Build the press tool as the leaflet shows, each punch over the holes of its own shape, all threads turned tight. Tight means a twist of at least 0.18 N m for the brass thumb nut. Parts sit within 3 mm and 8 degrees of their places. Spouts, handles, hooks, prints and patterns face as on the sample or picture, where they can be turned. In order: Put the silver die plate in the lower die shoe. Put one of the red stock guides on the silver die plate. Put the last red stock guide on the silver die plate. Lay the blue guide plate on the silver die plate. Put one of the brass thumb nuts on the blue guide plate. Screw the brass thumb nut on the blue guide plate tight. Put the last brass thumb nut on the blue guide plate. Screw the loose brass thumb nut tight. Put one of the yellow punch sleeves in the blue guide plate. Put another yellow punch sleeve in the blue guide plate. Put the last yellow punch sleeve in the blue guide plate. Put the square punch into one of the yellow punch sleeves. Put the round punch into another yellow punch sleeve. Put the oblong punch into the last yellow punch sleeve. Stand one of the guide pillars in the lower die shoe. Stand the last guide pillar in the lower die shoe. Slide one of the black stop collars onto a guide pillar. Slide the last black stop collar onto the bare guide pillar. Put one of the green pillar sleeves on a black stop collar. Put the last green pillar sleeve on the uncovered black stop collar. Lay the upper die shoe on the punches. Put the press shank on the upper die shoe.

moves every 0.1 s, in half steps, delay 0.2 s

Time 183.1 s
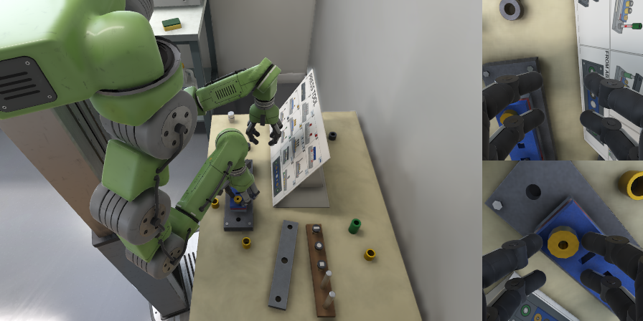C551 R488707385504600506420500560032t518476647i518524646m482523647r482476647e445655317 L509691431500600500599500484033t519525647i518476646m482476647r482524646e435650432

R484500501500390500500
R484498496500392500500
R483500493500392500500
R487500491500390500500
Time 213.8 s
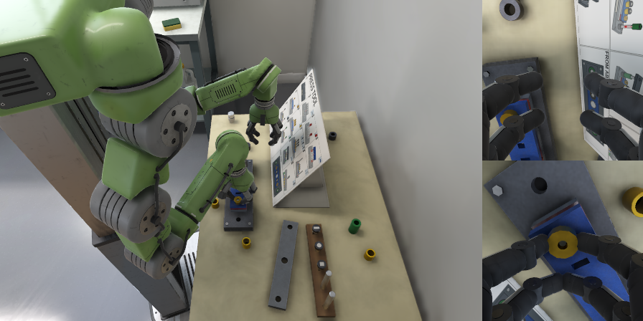C551 R488709385504600507417500555017t518484646i518517646m482505641r482495641e445655316 L509691431500600500599500484033t519525647i518476646m482476647r482524646e435649432

R501498494500540500500i499461477
R497500501500488500500
hold
hold
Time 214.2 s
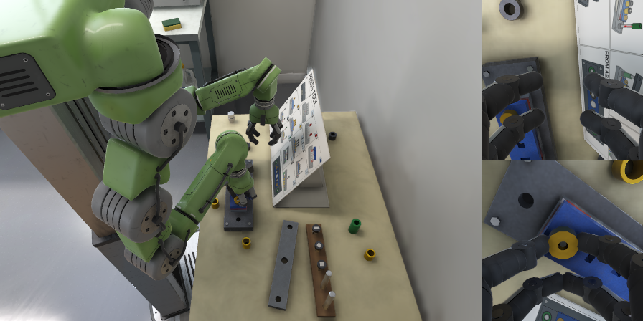C551 R489709384506600505442500581017t517484646i518517646m482505641r482495641e445655316 L509691431500600500599500484033t519525647i518476646m482476647r482524646e435649432

Ri499461477
Ri499461477
R498498499500510500500i499461477
R502498496500534500500i498461477
R503500495500546500500i498461477
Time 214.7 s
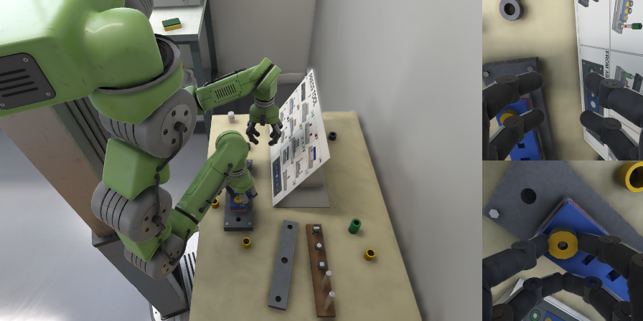C551 R489709384506600505436500577017t518484646i518517646m482505641r482495641e445655316 L509691431500600500599500484033t519525647i518476646m482476647r482524646e435649432

R502498496500530500500i498461477
Ri498461477
Ri498461477
Ri498461477
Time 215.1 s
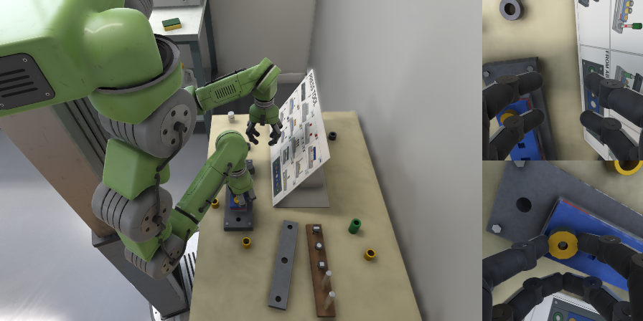C551 R490709384507600504453500588017t517484646i518517646m482505641r482495641e445655317 L509691431500600500599500484033t519525647i518476646m482476647r482524646e435649432

Ri498461477
R498500499500504500500i498461477
R499500497500524500500i497461477
R501498494500548500500t502528485i497461477
R501498494500542500500i497461477
Ri497461477
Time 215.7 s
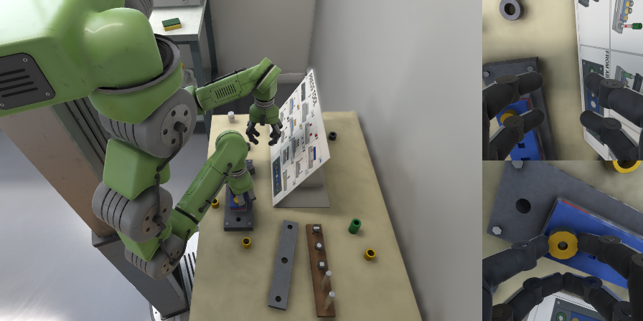C551 R490709383507600503464500593017t517484646i518517646m482505641r482495641e445655316 L509691431500600500599500484033t519525647i518476646m482476647r482524646e435649432

Ri497461477
Ri497461477
Rt502524488i497466482m500478487r500522487
Rt501511496i499484494m500490495r500510495 L500500509500492500500
Rt500499500i500500501m500500501r500500501 L501498523500484500500
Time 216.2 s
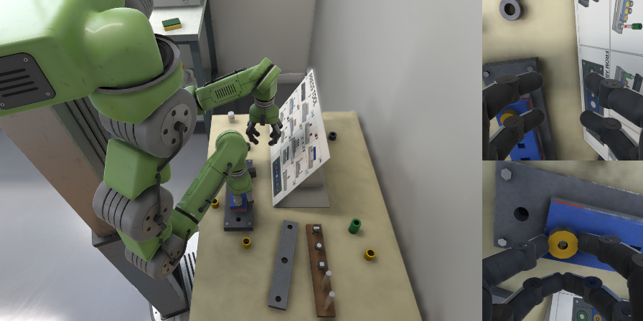C551 R490709383507600502476500597018t517484646i518517646m482505641r482495641e445655316 L509691431500600500599500484033t519525647i518476646m482476647r482524646e435649432

R498498499t500499500i500501500m500501500r500499500 L505498550500468500500
Rt500498500i500501500m500501500r500499500 L509500574500450500500
Ri500501499m500501499r500499499 L512500594500436500500
Rt500496500i500503499m500505500r500495500 L513498608502426501500
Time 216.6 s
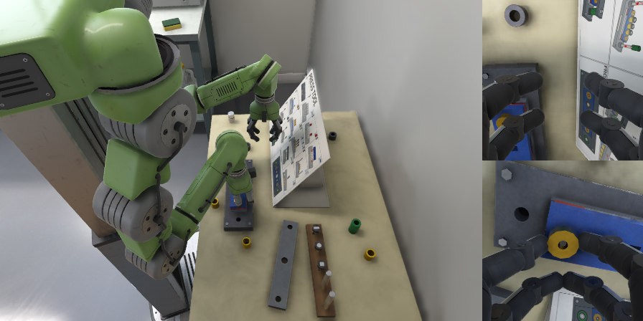C551 R490708383507600502476500597022t517482646i518520647m482506643r482493643e445655316 L509690437500600499600500497033t519525647i518476646m482476647r482524646e436649433

Rt501491500i500509500m500515503r500486503 L512500608502428501500
R500498500t501492500m500516503r500484503 L512500594503438499500
R498492499t501496500i500504500m500514503r500487503 L507498569503454499500
R498486499m500508502r500492502 L503498542502470501500
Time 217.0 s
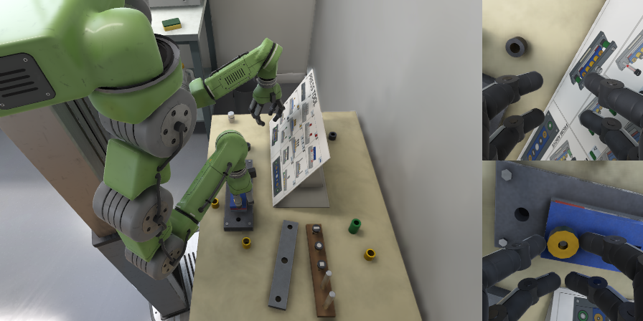C551 R490708383507600502477500597030t517477646i518523646m482512643r482488643e445655316 L512691459500600499588501547033t519525647i518476646m482476647r482524646e442650437

R494480499498490499500i500499500m500505501 L501498521502484501500
R491476500497476501500r500497501
R486476502496458503500
R478482502495442504500
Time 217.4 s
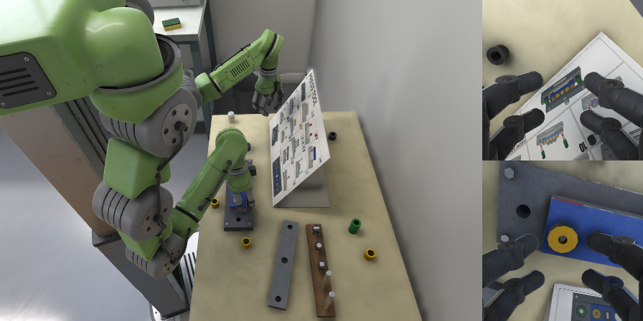C551 R490706383507600502474500597038t518473646i518527646m482525646r482475646e445655317 L514691470499600499574501568033t519525647i518476646m482476647r482524646e446650441

R476488503495428504500
R476492503495420504500
R473494504497418505500
R473496504497418505500
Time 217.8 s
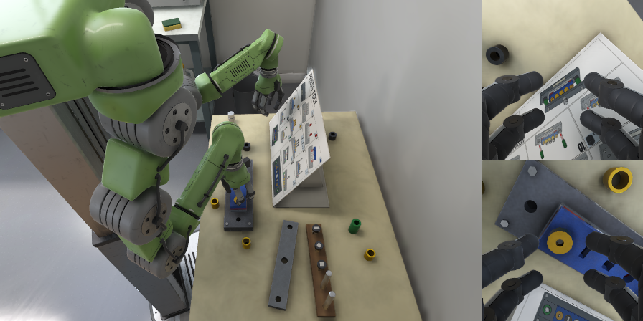C551 R486702383504600501437502578038t518473646i518527646m482527646r482473647e446654317 L514691470500600500573501568033t519525647i518476646m482476647r482524646e446650441

R471496503496418507500
R473496504498418508500
R473496504501416507500
R473494504503418508500
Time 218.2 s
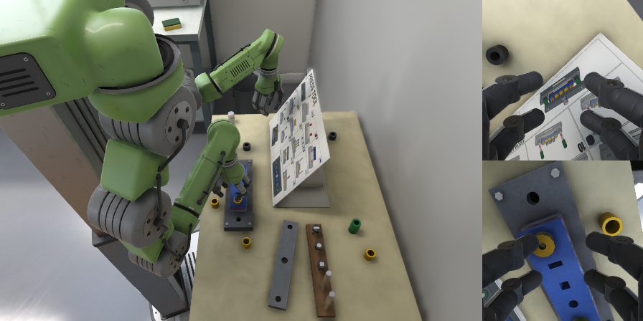C551 R480701384500600500404500526038t518473646i518527646m482527646r482473647e448652316 L514691470500600500574501568033t519525647i518476646m482476647r482524646e446650441

R472496501503418508500
R473496504503416506500
R473496504505416507500
R473494504505418507500
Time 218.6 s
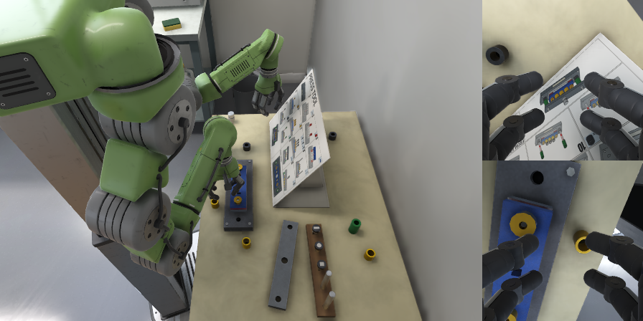C551 R474700385494600499407494465038t518473646i518527646m482527646r482473647e450650316 L514691470500600500574501568033t519525647i518476646m482476647r482524646e446650441

R474496502507418508500
R473496504507418508500
R473496504507418508500
R473496504509420509500
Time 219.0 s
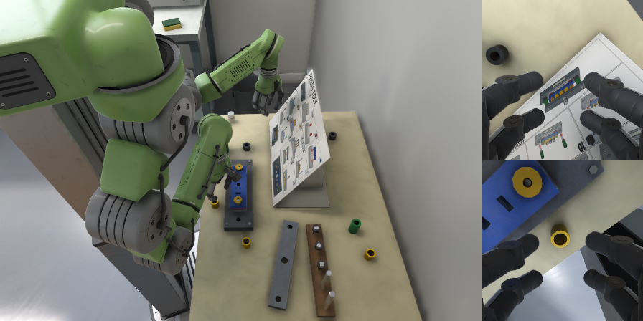C551 R469699386490599498446493416038t518473646i518527646m482527646r482473647e451648315 L514691470500600500574501568033t519525647i518476646m482476647r482524646e446650441

R477510501509430509500
R479528501509440509500
R486546502506458505500
R490556502505474503500
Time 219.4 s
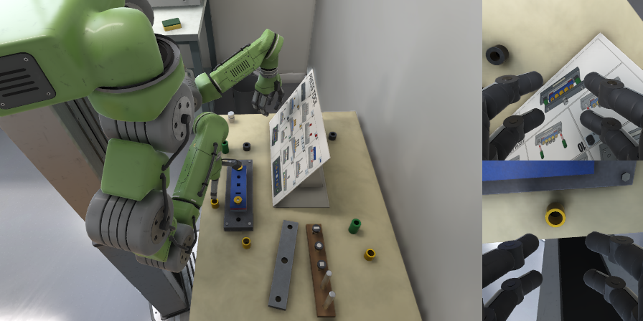C551 R463700387486599496502496400038t518473646i518527646m482527646r482473647e453647316 L514691470500600500574501568033t519525647i518476646m482476647r482524646e446650441

R496552500504488502500
R498538499
R498520499
hold
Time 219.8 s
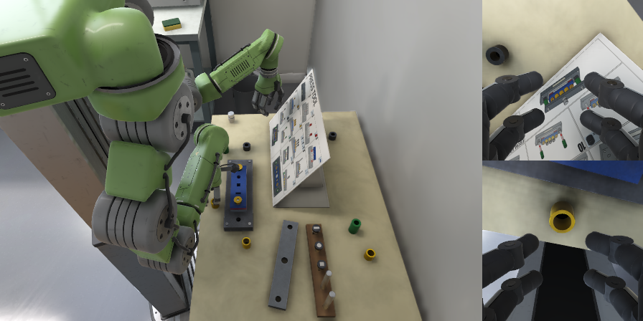C551 R461711387483598496525500403038t518473646i518527646m482527646r482473647e453649315 L514691470500600500574500568033t519525647i518476646m482476647r482524646e446650441

hold
R498506499
R498514499
R498524499
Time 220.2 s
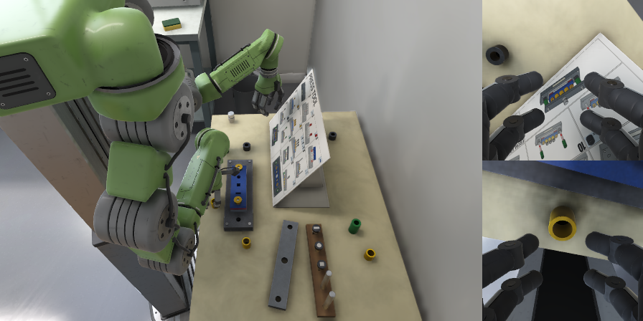C551 R461713387483598496525500403038t518473646i518527646m482527646r482473647e453650315 L514691470500600500574501568033t519525647i518476646m482476647r482524646e446650441

R500528500
R500524500
R498518499
hold
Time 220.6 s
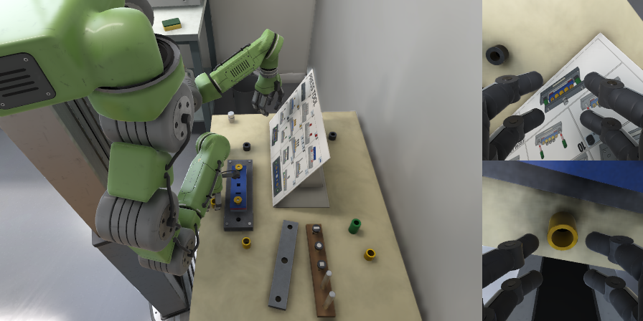C551 R461718387483598496524500403038t518473646i518527646m482527646r482473647e453651315 L514691470500600500574500568033t519525647i518476646m482476647r482524646e446650441

hold
hold
R498502499t500505500i500495500m500495500r500506500
Rt500511500i500490500m500490500r500511500
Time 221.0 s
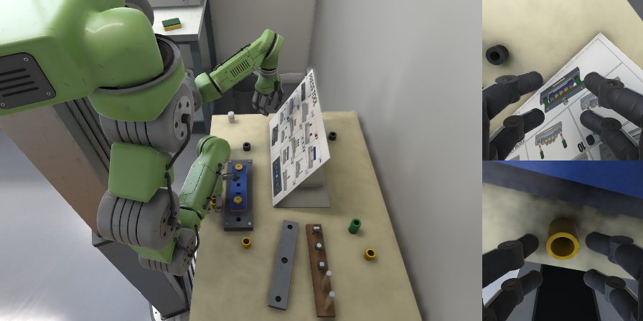C551 R461720387483599496524500403038t518473646i518527646m482527646r482473647e453651315 L514691470500600500574501568033t519525647i518476646m482476647r482524646e446650441

Rt500511500i500489500m500489500r500512500
R498500499t500511500i500489500m500489500r500511500
Rt500503499i500495498m500496499r500504498
R496500498t500510495i500483493m500488494r500513493
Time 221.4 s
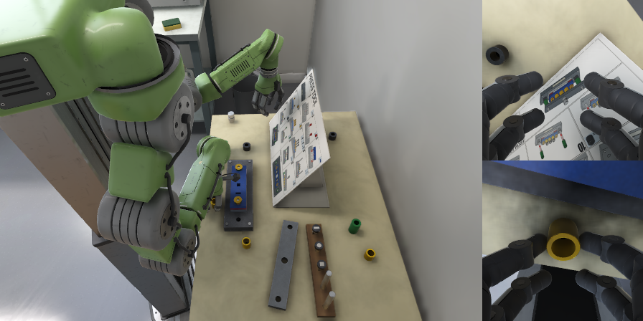C551 R461721387483599496524500403023t518482647i518521647m482516646r482485647e453651315 L514691470500600500574501568033t519525647i518476646m482476647r482524646e446650441

R496494498t500517491i500473487m500480489r500521488
R498482499t500519490i500472486m500480489r500520489
R500462500t500521490i500470486m500484492r500516492
R500444500498498499500t500521491r500515493
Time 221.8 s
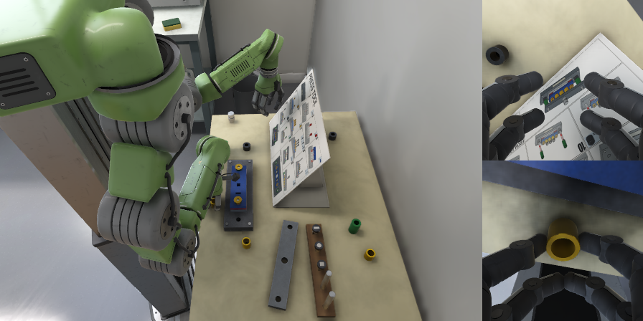C551 R461720387483599496524500403021t518482646i518519646m482507642r482495641e453651315 L514691470500600500574501568033t519525647i518476646m482476647r482524646e446650441

R506432505498490499500
R518430514500478500500
R535442527501458498500
R552458538499442497500
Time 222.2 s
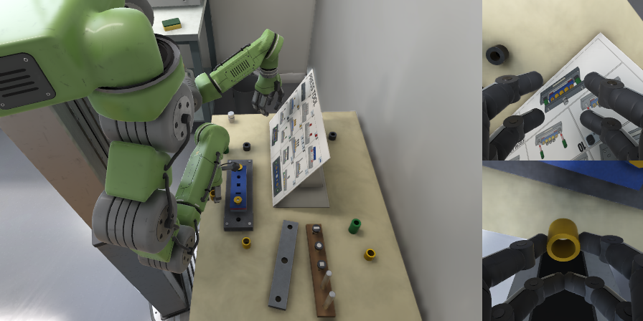C551 R462707388484599495530500404020t518483646i518519646m482506642r482496642e453649316 L514691470500600500574500568033t519525647i518476646m482476647r482524646e446650441

R564474547498430499500
R569488550500424500500
R559502542500430500500
R546510533498444499500
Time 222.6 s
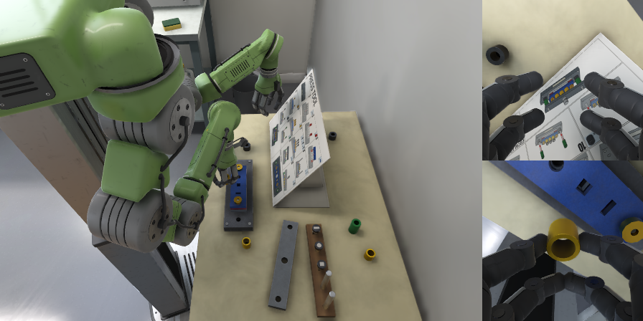C551 R477699398489599488573500432020t518483646i518519646m482506642r482496642e457644334 L514691470500600500574500568033t519525647i518476646m482476647r482524646e446650441

R528514519498466499500
R513514509500482500500
hold
hold
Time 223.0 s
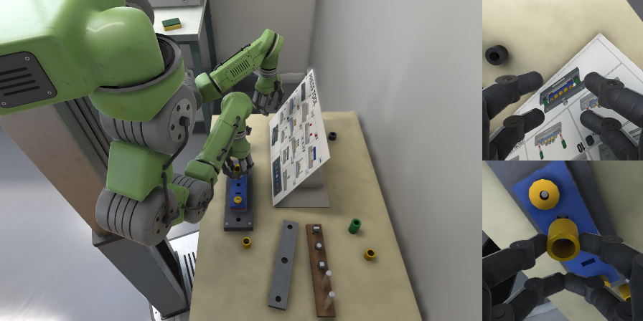C551 R484702403492598484589500455020t518483646i518519646m482506642r482496642e460643341 L514691470500600500574501568033t519525647i518476646m482476647r482524646e446650441

R499500497
hold
hold
hold
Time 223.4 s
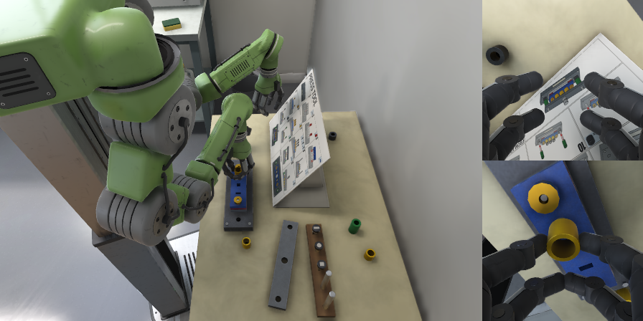C551 R484702403493598484590500457020t518483646i518519646m482506642r482496642e460643342 L514691470500600500574500568033t519525647i518476646m482476647r482524646e446650441

R497502501
R497506501502500501500
R497512501
R498514499503500499500
R498510499
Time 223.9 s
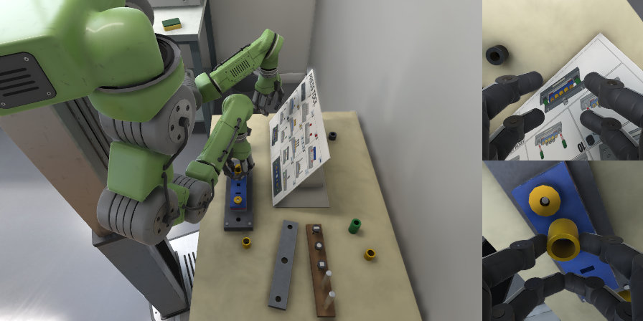C551 R484703403492598484590500457020t518483646i518519646m482506642r482496642e460644342 L514691470500600500574501568033t519525647i518476646m482476647r482524646e446650441

R498508499
hold
hold
hold
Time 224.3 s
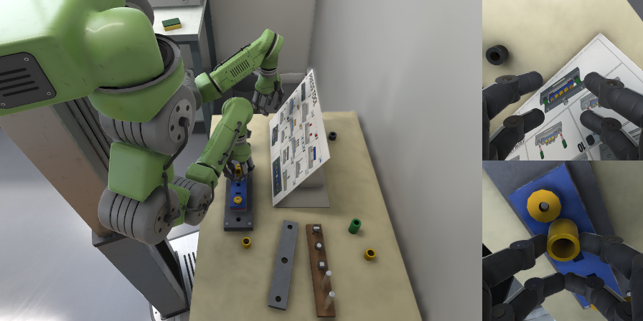C551 R484706404493599485590500457020t518483646i518519646m482506642r482496642e460645341 L514691470500600500574501568033t519525647i518476646m482476647r482524646e446650441

Rt500511496i500484494m500492496r500508496
R499496497t500501500i500499500m500499500r500501500
Rt500499500i500501500m500501500r500499500
R498498499t500499500i500501500m500501500r500498500
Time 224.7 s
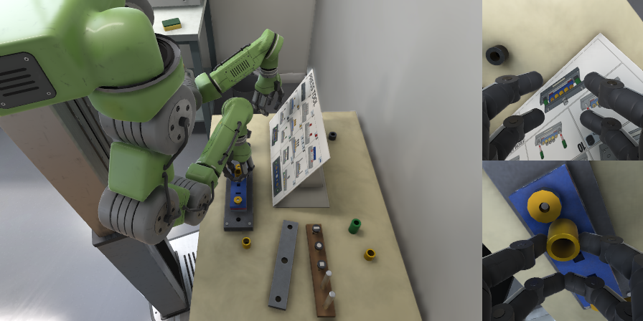C551 R484706404493599485590500457021t518482646i518519646m482507642r482496642e460645341 L514691470500600500574501568033t519525647i518476646m482476647r482524646e446650441

Rt500498500i500501500m500502500r500498500
Rt500498500i500502500m500502500r500498500
Rt500492500i500508500m500512502r500486503
Ri500507500m500514503r500484503
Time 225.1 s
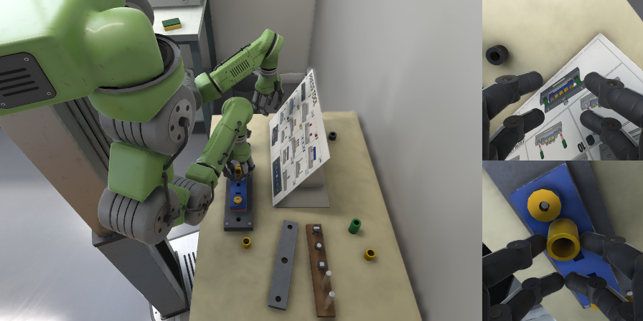C551 R484705404492599485590500457026t518480647i518522647m482509643r482493642e460645341 L514691470500600500574501568033t519525647i518476646m482476647r482524646e446650441

R498492499t500496500i500504500m500514503r500484503
R499482497i500499500m500509502r500490502
R501468494i500499500
R502458488500502500500m500503501r500497501
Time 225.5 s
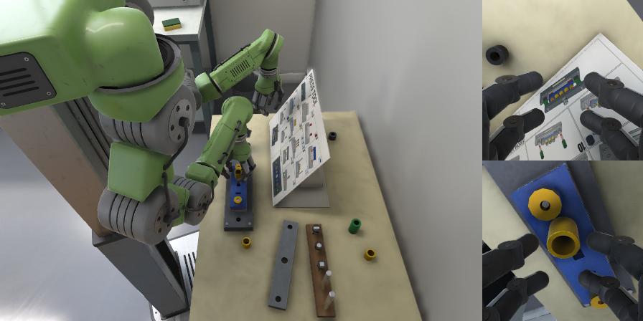C551 R484704404492599486590501457039t518473647i518528647m482523646r482478645e460645341 L514691470500600500574501568033t519525647i518476646m482476647r482524646e446650441

R512460468501506498500
R522470446503510495500
R534488423505514491500
R542504402507516490500
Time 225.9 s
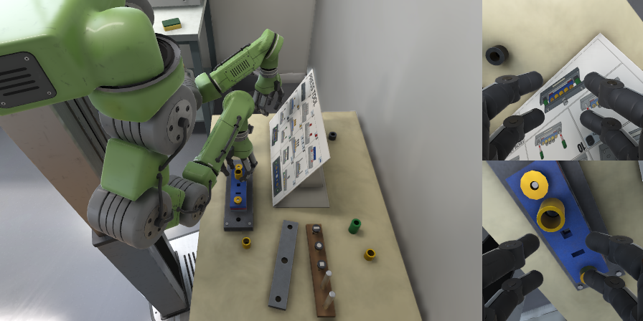C551 R486696399493599487589500454038t518474647i518527647m482526647r482474646e459641339 L514691470500600500574501568033t519525647i518476646m482476647r482524646e446650441

R548514394507518490500
R555518395505520491500
R568518409504522493500e454510505
R579518426501522494500
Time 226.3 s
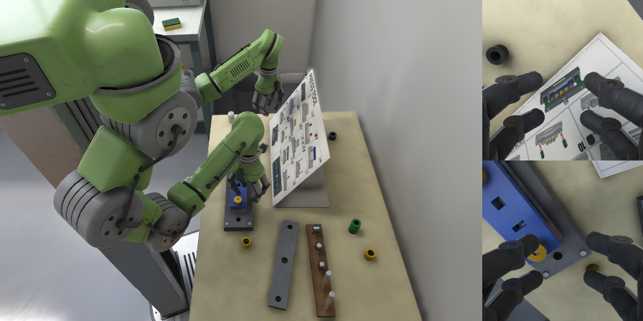C551 R496697378498600493582498443037t518474647i518527647m482527647r482474647e448641326 L514691470500600500574501568033t519525647i518476646m482476647r482524646e446650441

R595516444500522496500
R611514456497522496500
R617514462497522496500
R621512464497524496500
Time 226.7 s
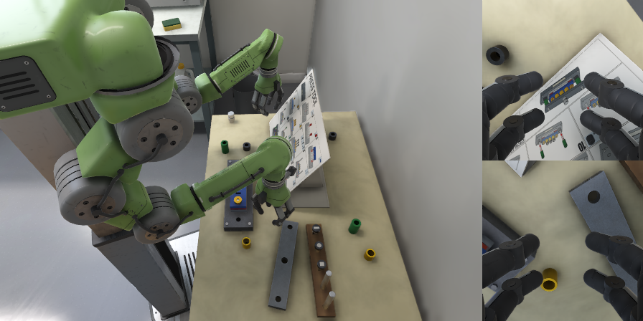C551 R515701363500600496571497430037t518474647i518527647m482527647r482474647e444643331 L514690470500600500574500568033t519525647i518476646m482476647r482524646e446650441

R619512463498524499500
R617512462497522501500
R616512459498522504500
R615512456499524506500
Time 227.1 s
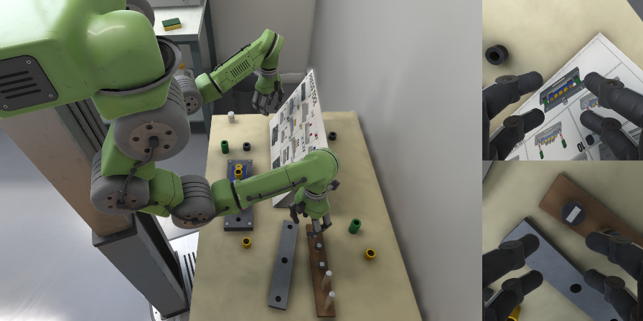C551 R544705354498600494556496417037t518474647i518527647m482527647r482474647e469646341 L514691470500600500574500568033t519525647i518476646m482476647r482524646e446650441

R615514452497524510500
R611516452496522512500
R594518459497520510500
R573520468499516506500
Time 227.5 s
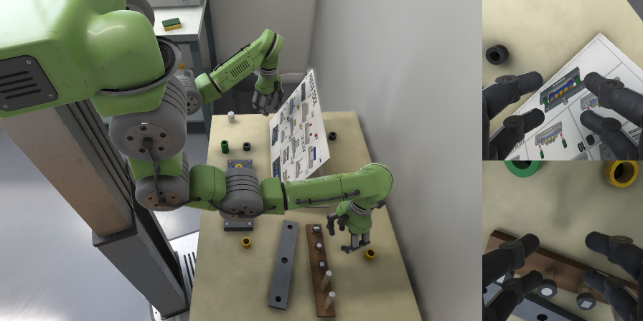C551 R565708346490599494543499410037t518474647i518527647m482527647r482474647e491643342 L514691470500600500574500568033t519525647i518476646m482476647r482524646e446650441

R544518480499510502500
R523514491500506500500
R506506497
hold
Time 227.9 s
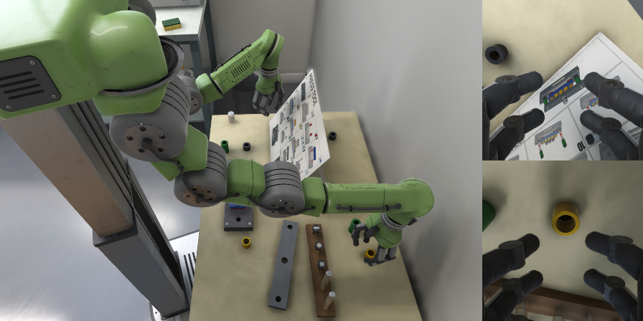C551 R578713340483598494533500406037t518474647i518527647m482527647r482474647e512636341 L514691470500600500574500568033t519525647i518476646m482476647r482524646e446650441

R499498502
hold
R499500502
R497506501
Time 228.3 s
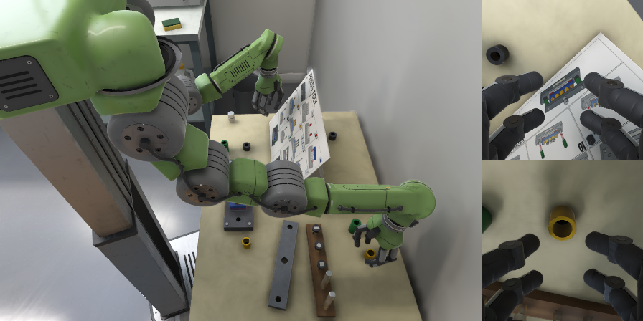C551 R579713339484599495533500406037t518474647i518527647m482527647r482474647e514635340 L514691470500600500574500568033t519525647i518476646m482476647r482524646e446650441

R497512501
R496520498
R496526498
R498524499
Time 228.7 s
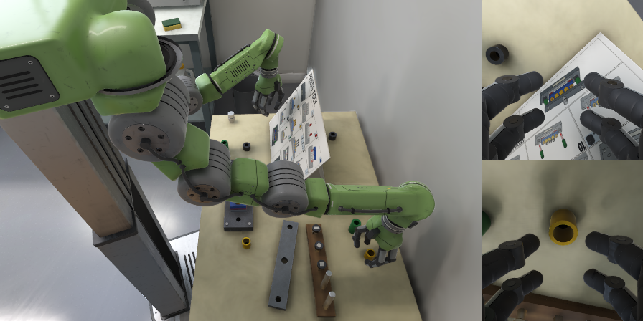C551 R579716339484599495533500406037t518474647i518527647m482527647r482474647e514636341 L514691470500600500574500568033t519525647i518476646m482476647r482524646e446650441

R497516501
R500506500
R497502501
hold
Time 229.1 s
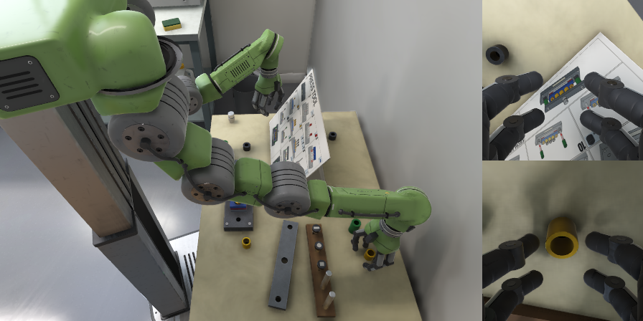C551 R579720339484598495533500406037t518474647i518527647m482527647r482474647e515636341 L514691470500600500574500568033t519525647i518476646m482476647r482524646e446650441

hold
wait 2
Rt500506500i500494500m500494500r500505500
R496500500t500511500i500489500m500489500r500511500
Rt500512500i500488500m500488500r500512500
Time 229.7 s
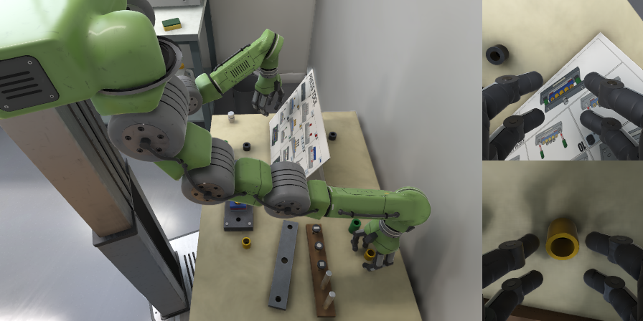C551 R579720339484599495533500406037t518474647i518527647m482527647r482474647e515636341 L514691470500600500574500568033t519525647i518476646m482476647r482524646e446650441

Ri500488500m500489500r500512500
Rt501506497i500489496m500492497r500508497
R496498498t501514493i500478489m500484491r500515491
R498492499t500520490i500470484m500478487r500521487
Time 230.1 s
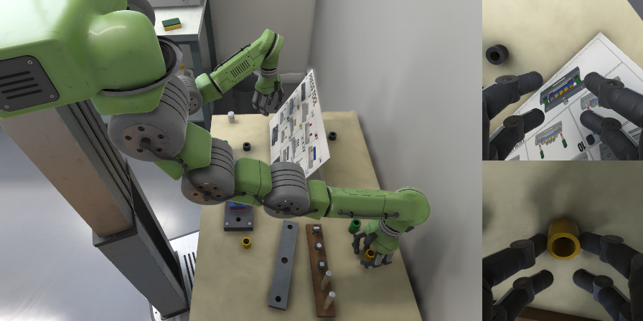C551 R579721339484599495533500406023t518482648i518521648m482515647r482485647e515636341 L514691470500600500574500568033t519525647i518476646m482476647r482524646e446650441

R498482499t500520490i500472486m500483490r500516490
R497466501t500523490i500470486m500484492r500515493
R495450502
R485434508499496497500
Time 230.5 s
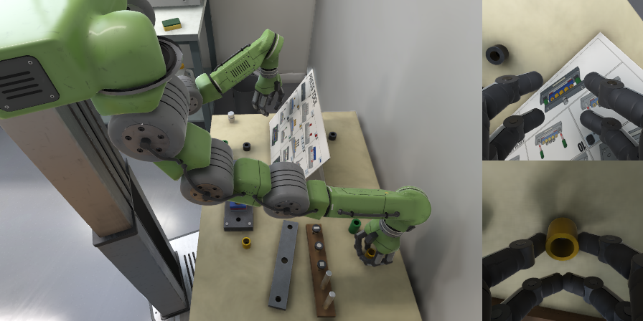C551 R579719339484599495533500406020t518482646i518518646m482505641r482494641e514636340 L514691470500600500574500568033t519525647i518476646m482476647r482524646e446650441

R472426515499494493500
R453428525502492488500
R433434537502488483500
R415440546502484479500
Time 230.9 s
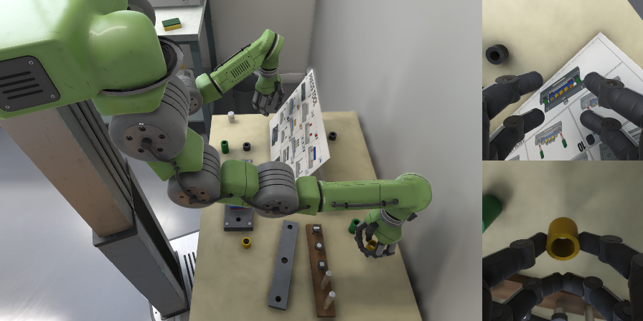C551 R577706341487599494535499406020t519483646i518519646m482505642r482494642e507636341 L514691470499600500574501568033t519525647i518476646m482476647r482524646e446650441

R405448552502482474500
R402460555501480476500
R399470555502478483500
R398482557502476492500
